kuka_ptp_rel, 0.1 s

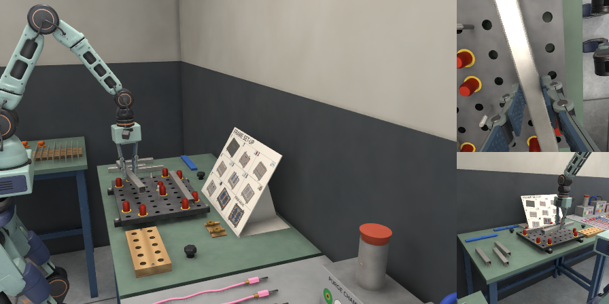R joints 0 23 -1 122 1 35 82, 431 -4 936, 0 1 -100, -100 -10 0, 24. Torso joints 390. Base. Camera 215 -1489 1454, 37 88 -29, 92 -39 -1

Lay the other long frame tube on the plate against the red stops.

PTP_REL {A1 -0.18, A2 0.70, A3 -0.60, A4 0.48, A5 0.30, A6 -1.13, A7 1.23}
GRIP(0.0)
